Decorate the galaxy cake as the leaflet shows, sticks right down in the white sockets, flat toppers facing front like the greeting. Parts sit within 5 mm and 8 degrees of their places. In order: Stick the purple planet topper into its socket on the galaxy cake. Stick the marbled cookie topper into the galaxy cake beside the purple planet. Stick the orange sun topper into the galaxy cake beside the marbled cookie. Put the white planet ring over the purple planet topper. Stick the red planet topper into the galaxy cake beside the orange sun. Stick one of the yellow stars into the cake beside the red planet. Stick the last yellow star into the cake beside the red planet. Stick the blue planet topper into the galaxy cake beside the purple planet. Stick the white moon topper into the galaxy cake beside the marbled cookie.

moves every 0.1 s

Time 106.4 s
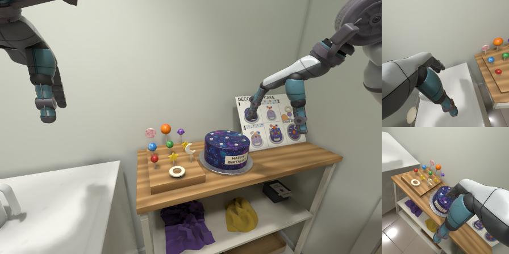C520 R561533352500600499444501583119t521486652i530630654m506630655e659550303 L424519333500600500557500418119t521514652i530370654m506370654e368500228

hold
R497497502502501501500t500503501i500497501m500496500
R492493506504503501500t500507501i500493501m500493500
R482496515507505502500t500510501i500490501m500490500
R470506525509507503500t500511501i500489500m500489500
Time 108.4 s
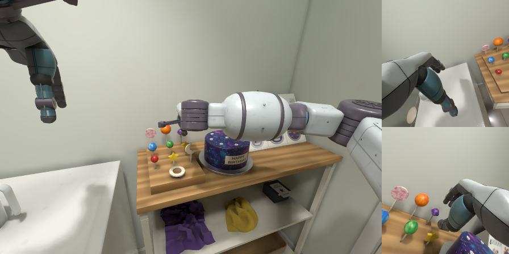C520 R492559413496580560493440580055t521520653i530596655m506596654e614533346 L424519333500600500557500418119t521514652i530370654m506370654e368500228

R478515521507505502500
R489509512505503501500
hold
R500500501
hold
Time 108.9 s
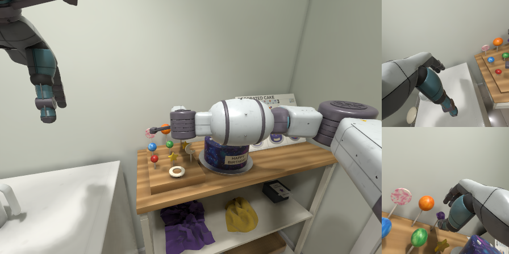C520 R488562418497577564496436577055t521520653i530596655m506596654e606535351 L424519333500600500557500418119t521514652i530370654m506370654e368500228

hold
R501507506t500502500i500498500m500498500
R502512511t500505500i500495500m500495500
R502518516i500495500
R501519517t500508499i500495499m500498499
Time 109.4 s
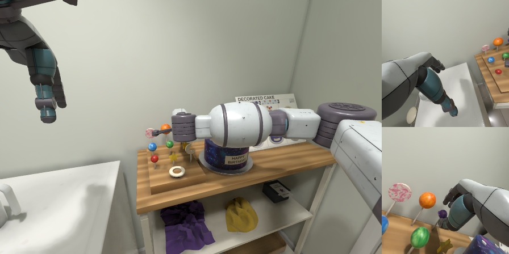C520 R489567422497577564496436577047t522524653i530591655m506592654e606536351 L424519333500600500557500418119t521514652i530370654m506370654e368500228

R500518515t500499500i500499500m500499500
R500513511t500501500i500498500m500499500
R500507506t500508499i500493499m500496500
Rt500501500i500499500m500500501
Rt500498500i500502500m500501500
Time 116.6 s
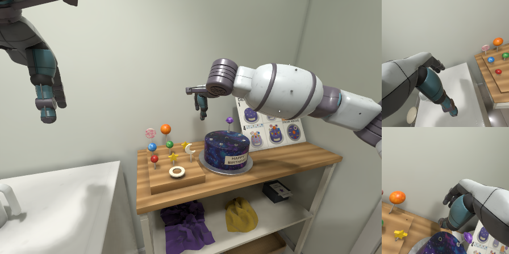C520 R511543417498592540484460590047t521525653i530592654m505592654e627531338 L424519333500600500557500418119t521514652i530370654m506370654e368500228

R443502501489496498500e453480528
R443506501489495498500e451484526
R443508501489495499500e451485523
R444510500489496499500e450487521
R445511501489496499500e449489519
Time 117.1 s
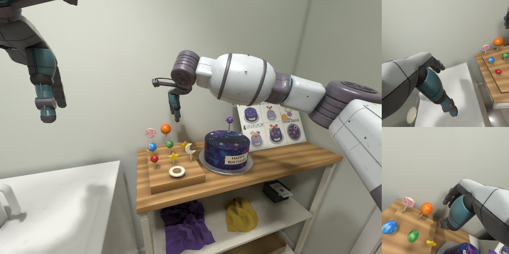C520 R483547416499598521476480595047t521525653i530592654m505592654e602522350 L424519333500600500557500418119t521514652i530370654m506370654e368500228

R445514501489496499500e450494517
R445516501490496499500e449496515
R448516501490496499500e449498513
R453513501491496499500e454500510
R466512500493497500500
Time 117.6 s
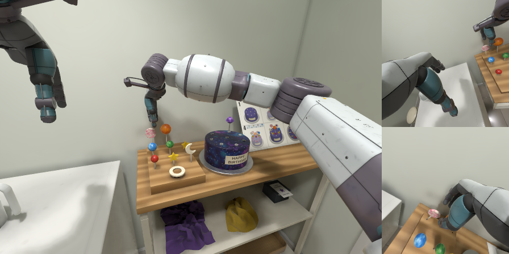C520 R457554416500600503469498595047t521525653i530592654m505592654e577520358 L424519333500600500557500418119t521514652i530370654m506370654e368500228

R480510500496498500500
R493506500
hold
hold
hold
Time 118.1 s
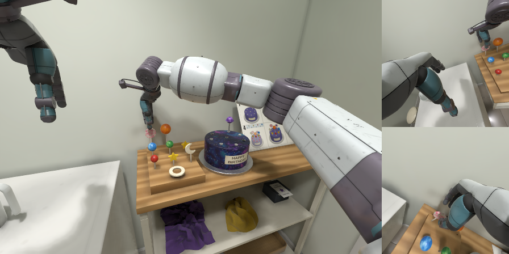C520 R454556416500600500468500595047t521525653i530592654m505592654e572520359 L424518333500600500557500418119t521514652i530370654m506370654e368500228

hold
R500506500499501500500t500503500i499498500m500497500
R500511500t500507500i499495500m500493500
R500515500t500510500i500491500m500490500
R499513500500501500500t500511500i500490500m500489500
R500512500t500508500i500490500m500495500
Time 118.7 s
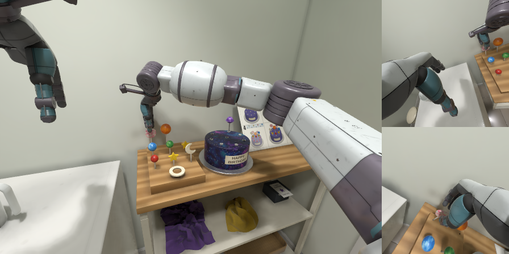C520 R454561416500600499469501595029t522534653i530584654m505582654e572522359 L424518333500600500557500418119t521514652i530370654m506370654e368500228

R500511500t500503500i500497500m500495500
Rt500502500i500496500
R500503500i501500500
Rt499500500i500500501
Rt500501500i500501500
Rt500505498i499497499m501498499
Rt500503500i500497500m500497500
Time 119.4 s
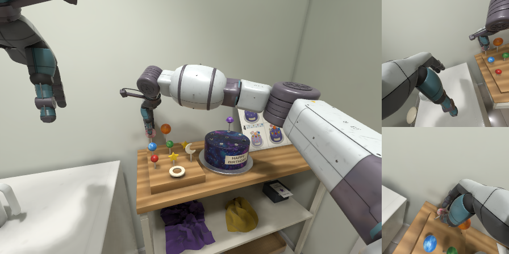C520 R454564416500600499470501595019t522539653i530578654m506577654e572523359 L424518333500600500557500418119t521514652i530370654m506370654e368500228

Rt500504500i500496500m500495500
Rt500501501
Rt500503500i500495500m500495500
Rt500504500m500495500
Ri500496500m500495500
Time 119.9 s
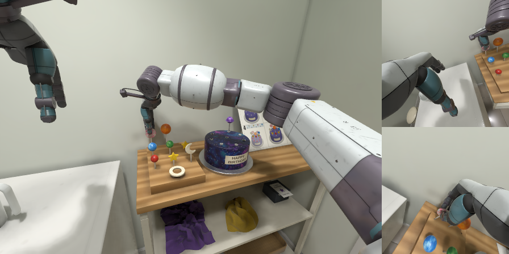C520 R454564416500600499470501595007t522543653i530572655m506570654e572523359 L424518333500600500557500418119t521514652i530370654m506370654e368500228

Rt500504500i500495500m500495500
Rt499500500i500499500m500499500
Rt500505498i500497499m500499499
Rt501510496i500495497m501498498
Rt501512496i500494497m501497498
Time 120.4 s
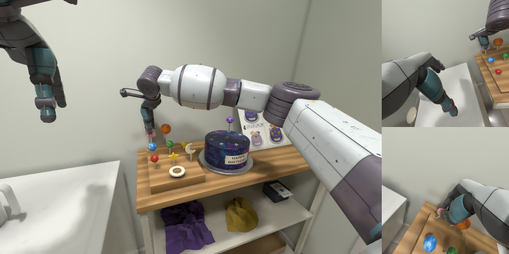C520 R454564416500600499470501595004t522545653i530570654m506568655e572523359 L424518333500600500557500418119t521514652i530370654m506370654e368500228

hold
R500495500i500493498m500496498
R500485500
R500473500e495490499
R500463500e495488498
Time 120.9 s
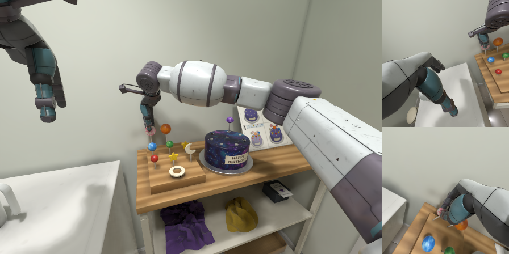C520 R454559416500600499470501595003t522545653i530570654m506568654e571521358 L424519333500600500557500418119t521514652i530370654m506370654e368500227

R504456498e497484497
R511451496e503481495
R524456491e518483493
R540473484500500499500e535493492
R552487480e549501490
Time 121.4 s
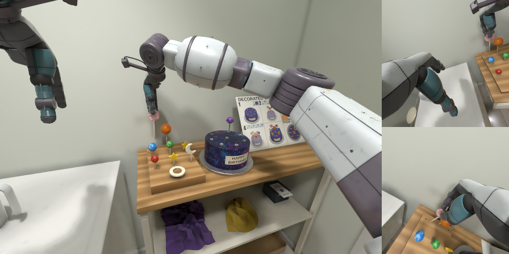C520 R463539412500600500470500595003t522545653i530570654m506568654e578514356 L424519333500600500557500418119t521514652i530370654m506370654e368500228

R557493480e553505488
R558494484e553508486
R558494489500500499500e550510485
R558494496e547511484
R559495503e544511483
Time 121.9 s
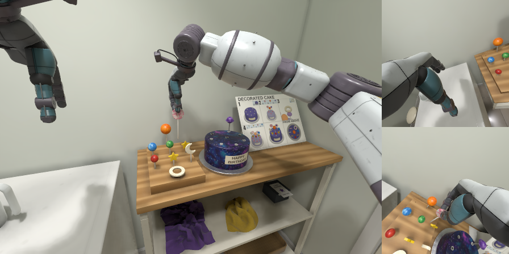C520 R491535405501600501470499595003t522545653i530570654m506568654e603518349 L424519333500600500557500418119t521514652i530370654m506370654e368500228

R559494511e539510483
R558494517e536511483
R554494520e530511485
R551495521500501499500e526510486
R541498518e519507489
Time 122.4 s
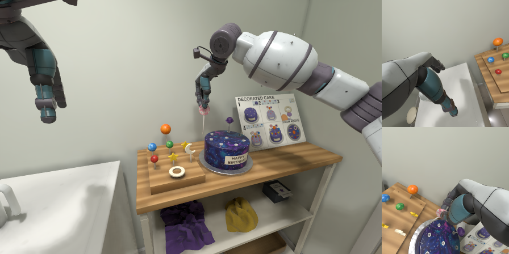C520 R519533413501600500470500595003t522545653i530570654m506568654e621524341 L424519333500600500557500418119t521514652i530370654m506370654e368500228

R528502512e512506493
R514503506
R506502503
hold
R500500500
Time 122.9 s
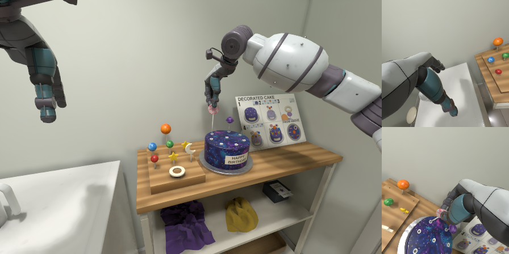C520 R527533416502600500470500595003t522545653i530570654m506568654e625525339 L424519333500600500557500418119t521514652i530370654m506370654e368500228

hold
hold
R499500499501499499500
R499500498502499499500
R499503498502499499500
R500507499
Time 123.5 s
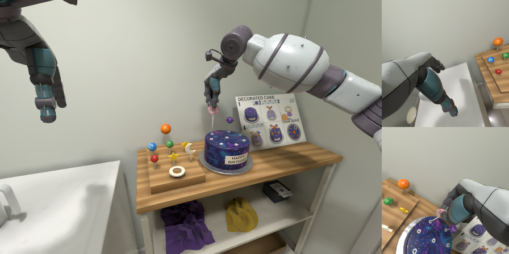C520 R527534416503600502469499595003t522545653i530570654m506568654e625525338 L424519333500600500557500418119t521514652i530370654m506370654e368500228

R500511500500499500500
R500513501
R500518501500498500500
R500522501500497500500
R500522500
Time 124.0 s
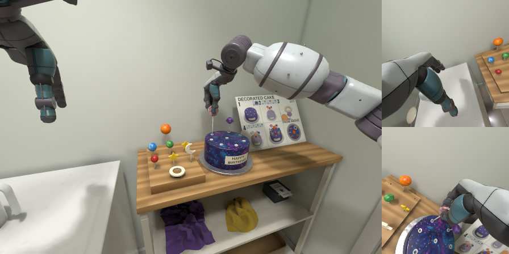C520 R526541416503600503466498594003t522545653i530570654m506568654e627528337 L424519333500600500557500418119t521514652i530370654m506370654e368500228

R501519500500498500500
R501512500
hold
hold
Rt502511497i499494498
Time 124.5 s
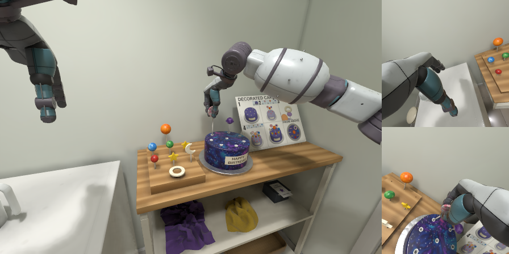C520 R527545416503600503465498594003t522545653i530570654m506568654e629529336 L424519333500600500557500418119t521514652i530370654m506370654e368500228

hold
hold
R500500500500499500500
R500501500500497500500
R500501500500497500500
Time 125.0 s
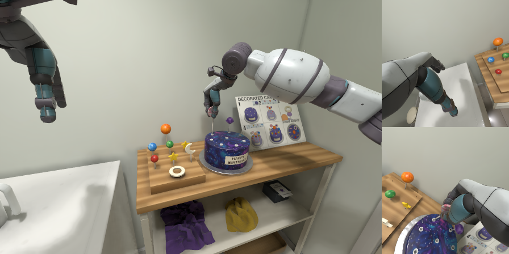C520 R527545416503600503463498593003t522546653i530570654m506568654e629529336 L424519333500600500557500418119t521514652i530370654m506370654e368500228

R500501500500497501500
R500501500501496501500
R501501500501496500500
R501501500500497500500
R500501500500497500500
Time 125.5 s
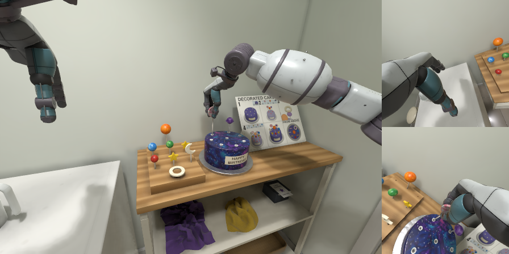C520 R527545416502600504458497591003t522546653i530570654m506568654e630530336 L424519333500600500557500418119t521514652i530370654m506370654e368500228

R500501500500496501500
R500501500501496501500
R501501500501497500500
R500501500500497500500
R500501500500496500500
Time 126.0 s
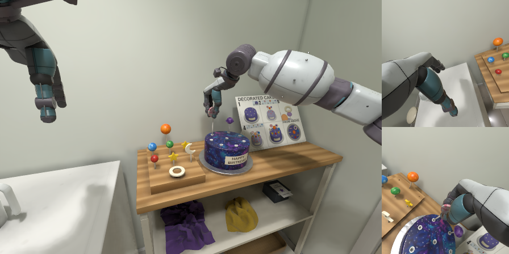C520 R527545416501600505452496588003t522546653i530570654m506568654e631531335 L424519333500600500557500418119t521514652i530370654m506370654e368500228

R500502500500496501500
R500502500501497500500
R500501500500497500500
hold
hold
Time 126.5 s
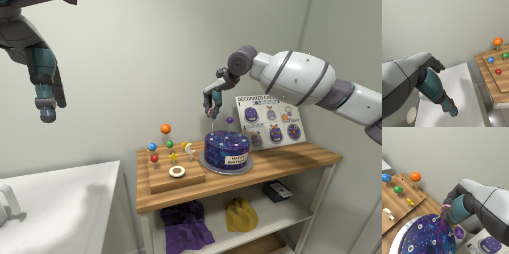C520 R527546415501600505448496585003t522546653i530570654m506568654e632531334 L424519333500600500557500418119t521514652i530370654m506370654e368500228

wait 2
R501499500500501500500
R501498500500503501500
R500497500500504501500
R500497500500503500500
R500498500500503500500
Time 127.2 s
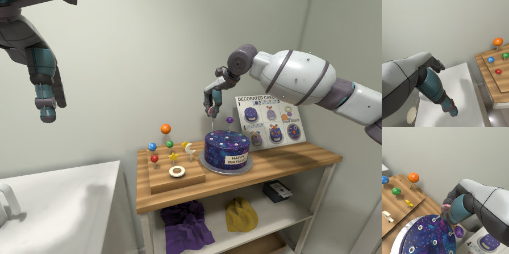C520 R527545416500600505451496587003t522546653i530570654m506568654e632531334 L424519333500600500557500418119t521514652i530370654m506370654e368500228

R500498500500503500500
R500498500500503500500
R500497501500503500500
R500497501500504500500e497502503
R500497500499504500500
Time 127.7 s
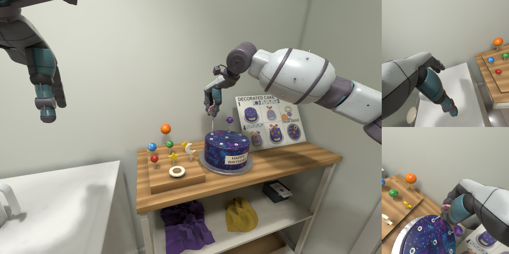C520 R527544416500600505457495590003t522546653i530570654m506568654e631530335 L424519333500600500557500418119t521514652i530370654m506370654e368500228

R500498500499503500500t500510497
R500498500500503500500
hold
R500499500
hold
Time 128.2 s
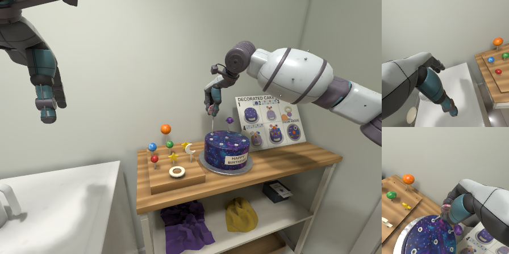C520 R527543416500600505460496592003t522546653i530570654m506568654e630531336 L424519333500600500557500418119t521514652i530370654m506370654e368500228

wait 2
R500501500
R500501499500501500500
R500502499500502500500
R499502500500502500500
R499503500
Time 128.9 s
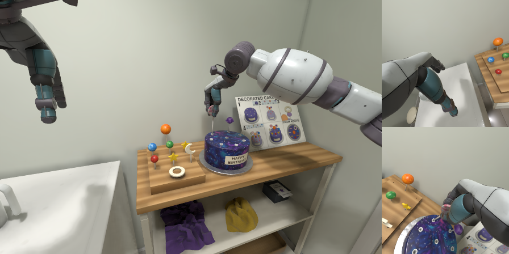C520 R527544416500600504462496592003t522546653i530570654m506568654e630531336 L424519333500600500557500418119t521514652i530370654m506370654e368500228

R500504500
R501505500
R501506500
R500506500
R500506500
